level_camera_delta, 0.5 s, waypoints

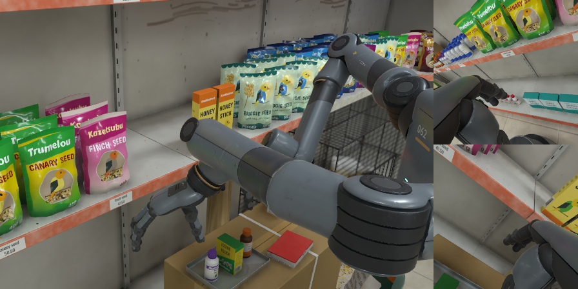R 84 645 1064, -4 100 2, -70 -4 71, 96, tips 17 -10 123, 29 102 125, 6 103 125, -13 40 67. L -63 532 717, 0 100 0, 100 0 4, 96, tips 17 13 122, 29 -106 123, 6 -107 125, -18 -107 121. Camera 1513, 2 42 91, 100 -5 0

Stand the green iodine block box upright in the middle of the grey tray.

done
